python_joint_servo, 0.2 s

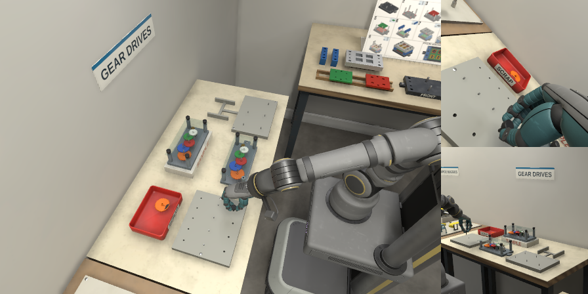R joints 39 -21 68 121 -3 33 35, 407 207 89, 4 0 -100, 100 1 4, 7, tips 12 29 104, 20 48 106, 5 48 105. Torso joints 386. Base. Camera 317 586 791, 21 -62 -75, -95 -31 -1
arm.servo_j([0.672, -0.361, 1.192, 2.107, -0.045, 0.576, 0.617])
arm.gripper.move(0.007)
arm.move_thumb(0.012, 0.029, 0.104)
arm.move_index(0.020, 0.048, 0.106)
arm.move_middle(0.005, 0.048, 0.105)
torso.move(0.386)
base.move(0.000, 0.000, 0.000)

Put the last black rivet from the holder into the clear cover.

arm.servo_j([0.435, -0.381, 0.767, 2.223, 0.050, 0.547, 0.339])
arm.gripper.move(0.000)
arm.move_thumb(0.014, 0.045, 0.098)
arm.move_index(0.018, 0.039, 0.102)
arm.move_middle(0.005, 0.042, 0.102)
